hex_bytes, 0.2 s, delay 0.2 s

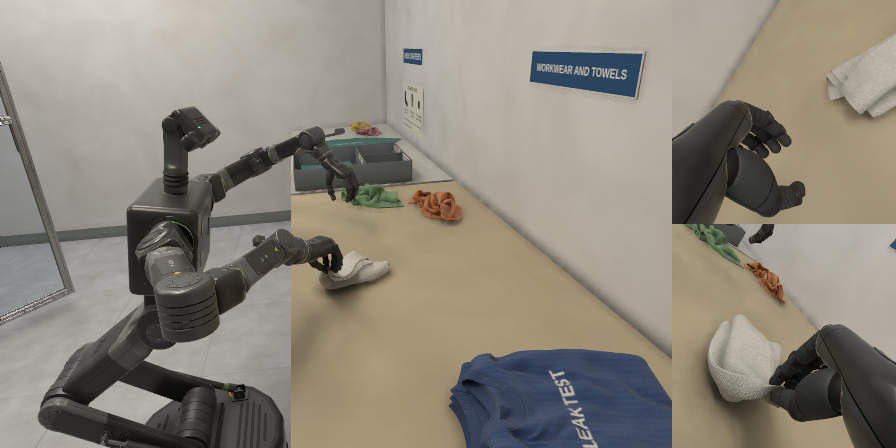R -59 555 1068, 27 90 33, 56 -43 71, 0, tips 15 39 124, 22 52 126, 3 52 125, -12 47 122, -28 49 109. L -14 483 1429, 2 100 -3, -85 3 53, 41, tips 15 -19 124, 21 -75 125, 4 -76 125, -12 -77 122, -27 -79 109. Base. Camera 1458, -2 37 93, 100 6 0

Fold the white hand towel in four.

80185D7577D180D7F9FF08008008008008008008008008008008008008008008008306E686182081795E8C8800800800800800800800800800800800800800800800800800800
